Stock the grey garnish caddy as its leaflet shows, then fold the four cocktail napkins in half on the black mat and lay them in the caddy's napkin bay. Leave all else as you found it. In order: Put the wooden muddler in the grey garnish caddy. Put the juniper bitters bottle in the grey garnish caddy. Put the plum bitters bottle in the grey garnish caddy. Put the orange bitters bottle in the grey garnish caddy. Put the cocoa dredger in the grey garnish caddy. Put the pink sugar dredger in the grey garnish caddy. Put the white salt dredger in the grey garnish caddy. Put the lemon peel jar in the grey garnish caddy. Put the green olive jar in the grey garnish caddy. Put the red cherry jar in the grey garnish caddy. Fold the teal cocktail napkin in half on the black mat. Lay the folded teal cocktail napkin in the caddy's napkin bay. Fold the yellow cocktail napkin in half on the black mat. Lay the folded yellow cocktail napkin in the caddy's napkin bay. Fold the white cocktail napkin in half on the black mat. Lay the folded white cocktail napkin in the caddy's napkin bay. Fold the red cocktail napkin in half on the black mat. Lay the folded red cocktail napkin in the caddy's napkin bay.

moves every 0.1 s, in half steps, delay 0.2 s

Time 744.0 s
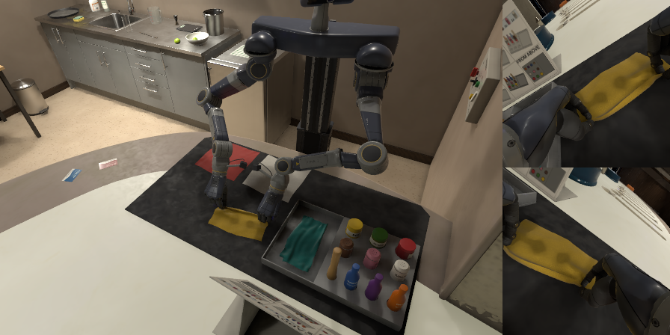C543 R464747458512599496460501408000t516538623i517552623m507545563r490543556l478542551e446682559 L505747441489599506543500590000t516463623i518449624m507455564r490457557l478458552e596672443

hold
hold
R500504500 L498500500i497513494
R500500500 L498498500
R500496500 L500494498
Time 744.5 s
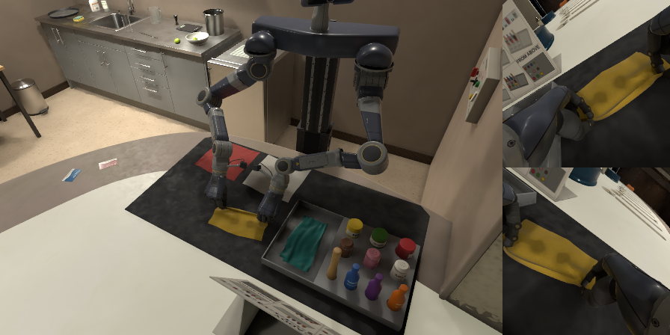C543 R464747458512599496460501408000t516538623i517552623m507545563r490543556l478542551e446682559 L505747441489599506543499590000t515462623i520449624m507455563r490457556l478458551e596672443

R500490498498500502500 L500488498
R502484498 L500484500t503489497i501509497
R504480501t501513495i502490496 L502480502498500502500t503494499i501504499
R502478500t501508498i501496499 L502478500
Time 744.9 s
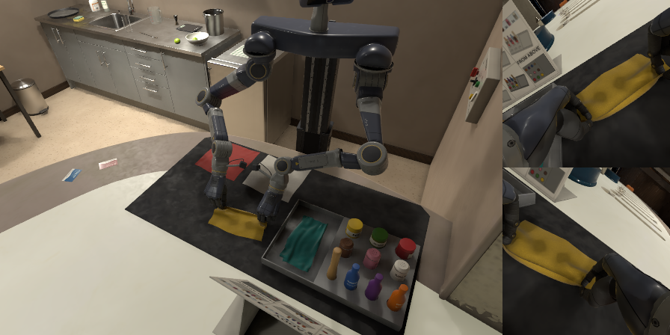C543 R464746457512599495460500408000t516538623i517552623m507545563r490543556l478542551e446681559 L505745440489599506543499590000t513463623i517449624m507455563r490457556l478458551e596672443

R500476498498500502500t500506498i500497499 L500476498t503493498i501505498
R501472496i500497499 L500472498500498500500
R499468494 L501470496e498482491
R499466494 L501466494e500478490
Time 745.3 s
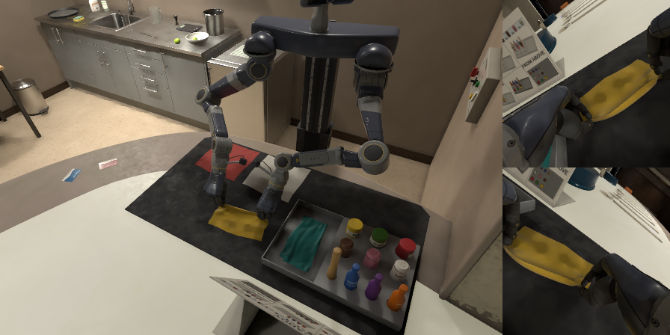C543 R464741456511599494460499408000t515538623i517552624m507545563r490543556l478542551e445680559 L505740440489599505543501590000t513463624i517449624m507455563r490457556l478458551e596671442

R501464492500498500500 L501464496500498500500e500480492
R501464492500498502500 L501464494e499484494
R501464492 L501464494e499484494
R500464488498498500500 L501464492498498502500e501484492
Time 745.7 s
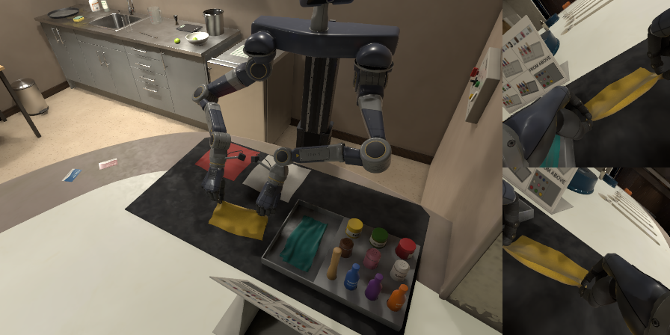C543 R463733455511599494461499408000t515538623i517552624m507545563r490543556l478542551e443677557 L504733438489599504541501591000t513463624i517449624m507455563r490457556l478458551e596667440

R499464486500496500500 L501464492498496502500e500482492
R497462481500496500500 L501462492500496500500
R498460477500496500500 L502460490500496500500
R498462477500496500500e485472473 L504464491500496500500
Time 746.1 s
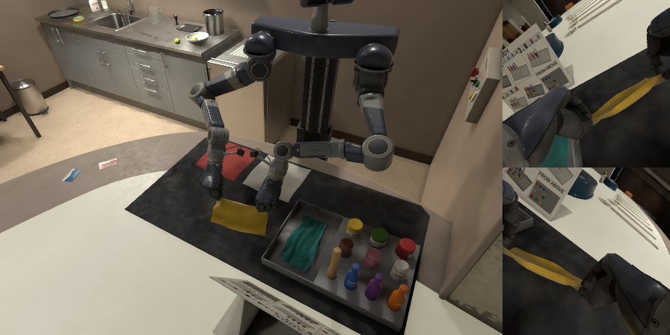C543 R463726452510599494463498407000t515538623i517552624m507545563r490543556l478542551e440673554 L504725436488599503540502592000t513463624i517449624m507455563r490457556l478458551e597663439

R500466480500496500500e486474475 L503466493500496500500
R501474486e492482480 L503474494500496500500
R502484490498498500500 L502484498
R501492496 L502492500
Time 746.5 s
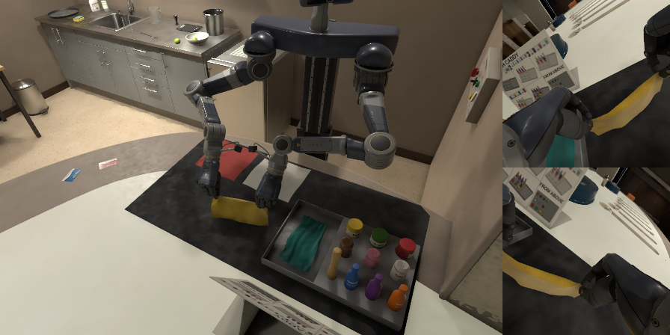C543 R462718447511599494465498406000t515538623i517552624m507545563r490543556l478542551e437668549 L504718434488599503537502593000t513463624i517449624m507455563r490457556l478458551e597659438

R502496500
hold
hold
hold
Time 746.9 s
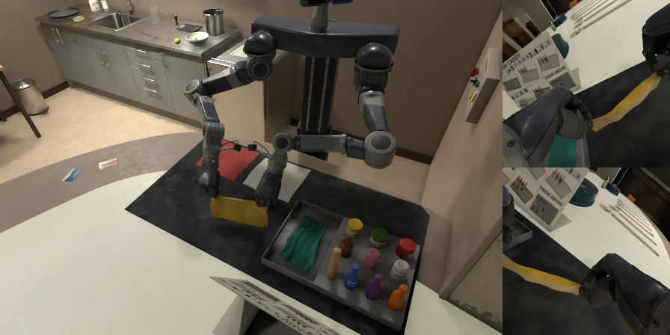C543 R462717445511599494466498406000t515538623i517553624m507545563r490543556l478542551e436667548 L504716434488599503536501593000t513463624i517449624m507455563r490457556l478458551e596658437

L504498501
R502500502
hold
hold
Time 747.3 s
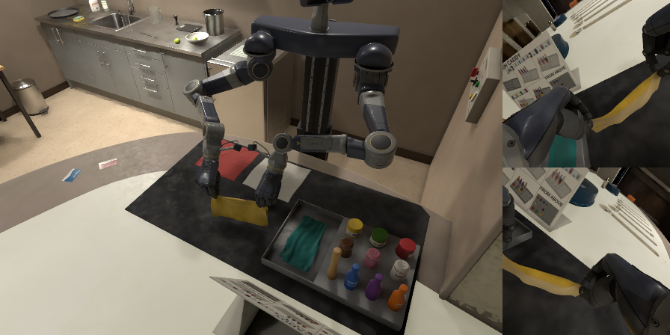C543 R462717445511599494466498406000t515538623i517553624m507545563r490543556l478542551e436667548 L504716434488599503536501593000t513463624i517449624m507455563r490457556l478458551e597658437

hold
hold
hold
hold
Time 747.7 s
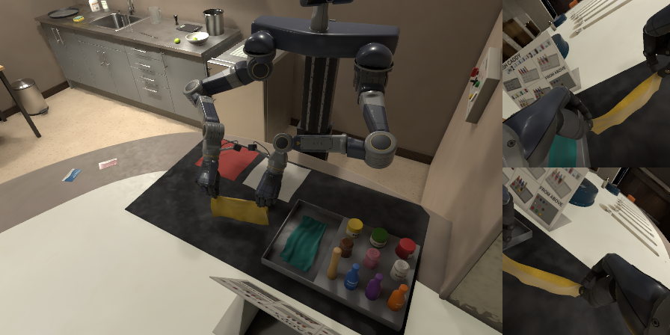C543 R461717446511599494466498406000t515538623i517553624m507545563r490543556l478542551e436667548 L504716434488599503536501593000t513463624i517449624m507455563r490457556l478458551e597658437

hold
hold
hold
hold
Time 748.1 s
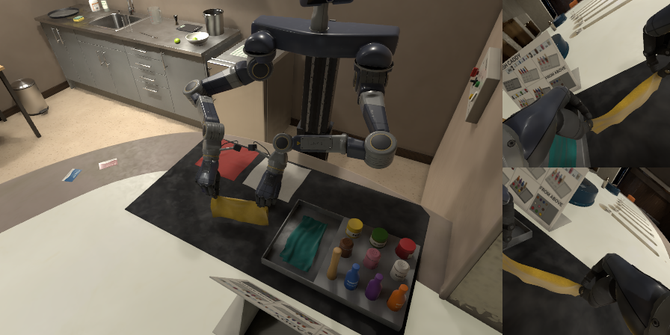C543 R461717446511599494466498406000t515538623i517553624m507545563r490543556l478542551e436667548 L504716434488599503536501593000t513463624i517449624m507455563r490457556l478458551e597658437

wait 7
R504498501502498502500 L504500503500498500500
R505498497502496502500 L507500505500496500500
R504498491500492500500 L509498508500492500500
R507496487500490502500 L512496510498490500500
R510496481500486502500 L514496515498488498500
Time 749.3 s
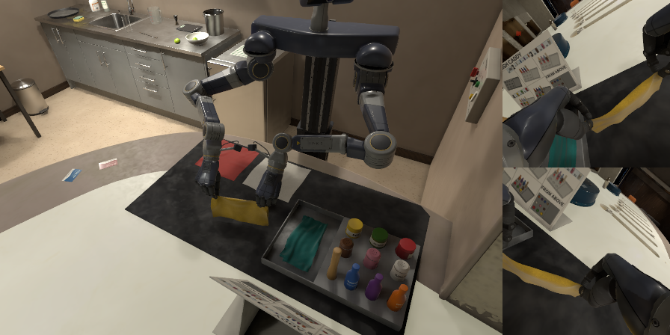C543 R462717445511599495468498405000t515538623i517553624m507545563r490543556l478542551e436666547 L505716434488599503534501594000t513463624i517449624m507455563r490457556l478458551e596659438

R510496478500484502500 L515498517498486498500
R513494476500484502500 L515498517498482498500
R515494474502482502500 L515498517500480498500
R517496473502480502500 L514498521500482498500e481502503
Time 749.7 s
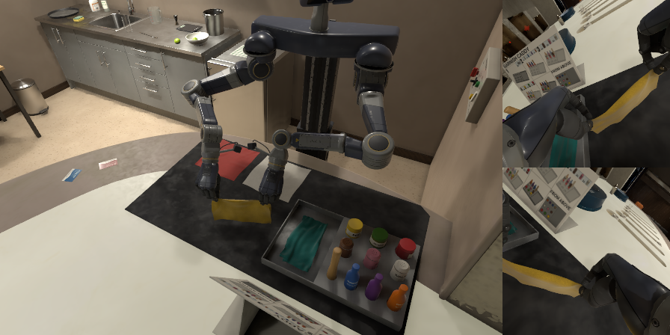C543 R463716440510599496478498402000t515538623i517553624m507545563r490543556l478542551e435664542 L507716437489599501525502597000t513463624i517449624m507455563r490457556l478458551e594660438

R520496471499480504500 L514498521498482498500e479500502
R521494473499480504500 L513496519499480496500
R521496473500480502500e501482464 L513496519501480496500
R521498473500482502500e503486464 L511498518500482498500
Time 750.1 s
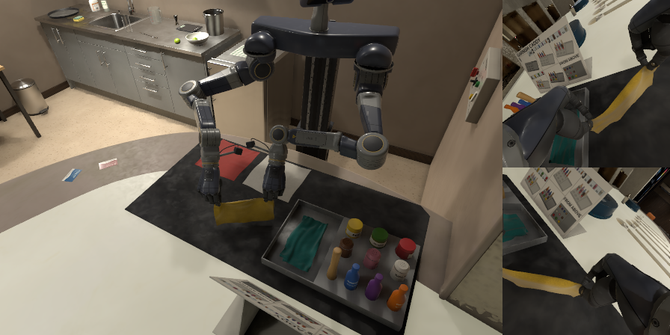C543 R466716434508600498493498400000t515538623i517553624m507545563r490543556l478542551e435661534 L510716441491600499510502599000t513463624i517449624m507455563r490457556l478458551e589661439

R523498476500484502500 L511498516500484498500
R528498479498484502500 L512500514498484498500
R530498479497484504500 L512500514498484498500
R532500480499484504500 L513502517501484496500
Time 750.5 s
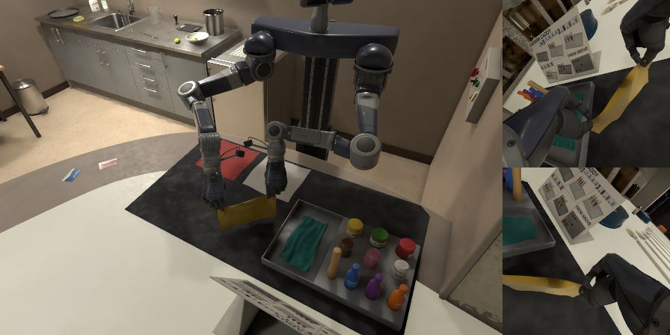C543 R470716429507600499505499400000t515538623i517553624m507545563r490543556l478542551e435659528 L512715444493600498498502600000t513463624i517449624m507455563r490457556l478458551e587662440

R537502478500484502500 L515502517501482496500
R541504479500482502500 L515504515501482496500
R544504480499482504500e516496460 L515506515500482498500e489506506
R546504480499482504500e516494460 L517506515500482498500e489500504
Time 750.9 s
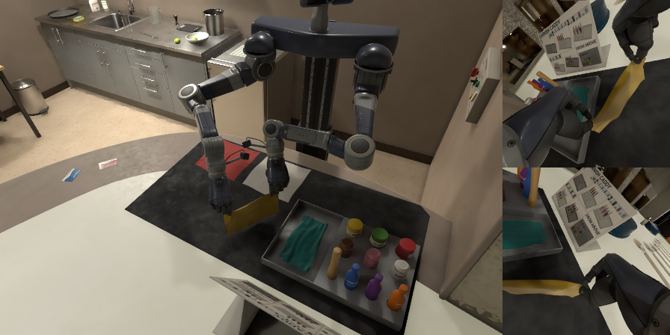C543 R477716423505600499519498402000t515538623i517553624m507545563r490543556l478542551e438659520 L515716447496600497484502599000t513463624i517449624m507455563r490457556l478458551e582665443

R548504483499482504500 L517506515501482496500e487498504
R546506484497484504500 L514506515503484496500e487496504
R546506484498484502500 L512504512500484498500e489496502
R543506488500486502500 L512504510500486498500e490494500
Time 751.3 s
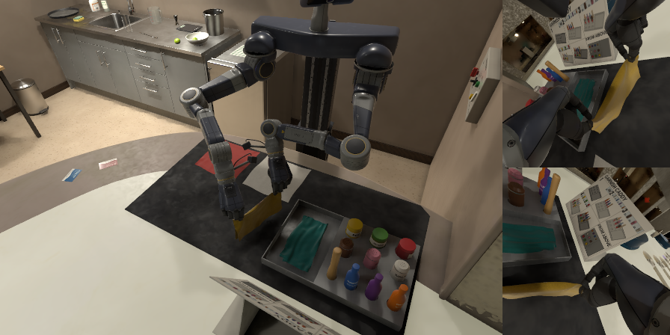C543 R487717419502600499533499406000t515538623i517553624m507545563r490543556l478542551e442658512 L518718450498600497471502596000t513463624i517449624m507455563r490457556l478458551e579665444

R538504491500488502500 L512506510500488498500e490494500
R534502492498490502500 L511504508500488498500e492492500
R529502495498490502500 L509502508502490498500e494490499
R521502498 L505502505502494498500e494488497
